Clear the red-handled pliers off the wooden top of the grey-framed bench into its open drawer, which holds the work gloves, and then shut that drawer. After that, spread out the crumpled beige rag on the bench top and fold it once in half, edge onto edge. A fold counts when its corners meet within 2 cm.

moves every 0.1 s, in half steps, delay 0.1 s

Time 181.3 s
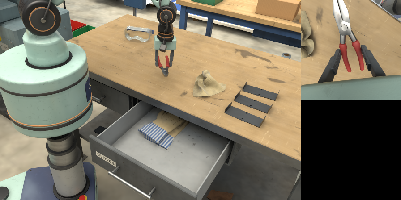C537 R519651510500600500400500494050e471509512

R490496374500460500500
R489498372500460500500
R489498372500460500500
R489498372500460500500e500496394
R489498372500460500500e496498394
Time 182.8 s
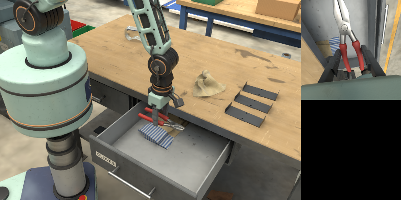C537 R513662429500600500442500418050e475517448

R498624501500500500500
R499626503
R501626502
R500624500
R498614501
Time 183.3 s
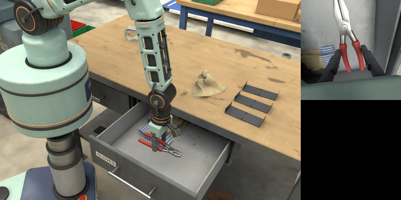C537 R513691428500600500443500418050e488541441

R498600501
R498572501
R500548500
R500532500
R500528500
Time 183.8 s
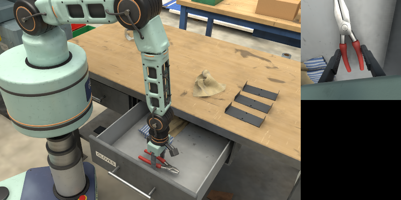C537 R513713428500600500443500418050e494561438

R498518501
hold
hold
R500500500500500500510
R500498500500500500512
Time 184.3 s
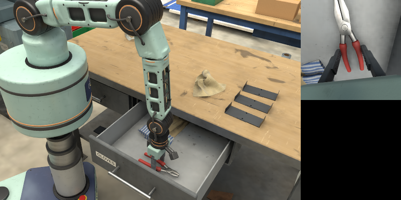C537 R513717428500600500442500418050e495564438

R500496500
R500490500
R500474500
R500452500
R500422500
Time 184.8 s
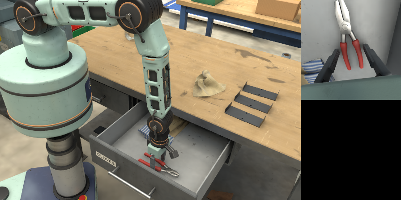C537 R513714428500600500442500418062e495562438

R498398501
R500384500
R497380499
R493382490502500499500
R482392478505500497485
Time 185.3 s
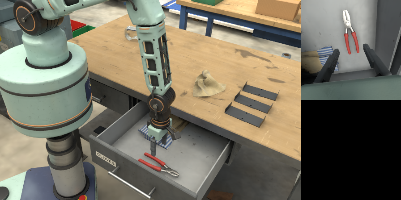C537 R513689428500600500442500418062e489541441

R465422455512500493500
R449456434520500487472e395470390
R438482420526500482500e381498368
R432492414528500481462e371514367
R431496412528500481500e360528372
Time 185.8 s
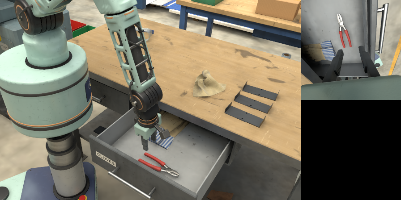C537 R503676415509599513443516419025e468528425

R433498411528500481488e357538383
R430500410528500481500
R432502414527500479492
R439524423525500482500
R450552438519500485500
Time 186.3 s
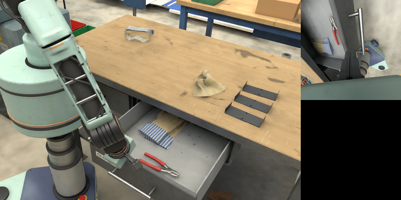C537 R488676394524591534448542426000e436537399

R472584463513500491500
R487606484
R498618501
R503616505
R504598507
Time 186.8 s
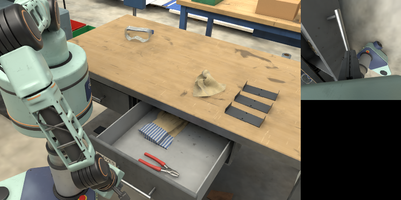C537 R483698388528586542450551429000e427560388

R503574505
R502542504
R500518500
hold
hold
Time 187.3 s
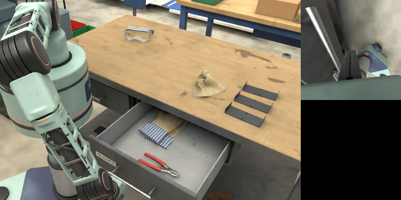C537 R483711389528586541450550429000e429574386

R509498513
R519498528
R528498540
R530498543
R536498551
R544500563
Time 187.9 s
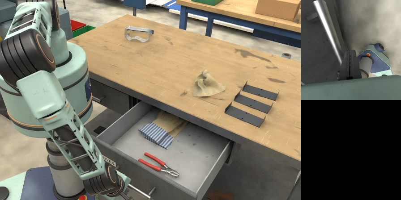C537 R487710395528587541450550429000e432573387

R560498584
R565498593
R565498593
R565498594
R564498595
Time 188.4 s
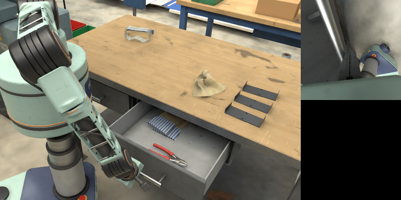C537 R498711410528587541450550429000e442572390

R563496594
R561496590
R562496592
R563496594
R562496592
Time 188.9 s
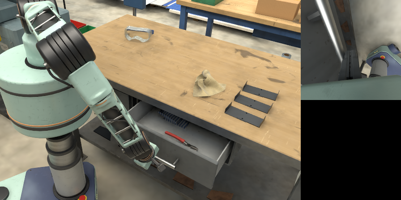C537 R512711430529587541450550429000e455573396

R559496591
R556496586
R547496572
R537496557
R529496546
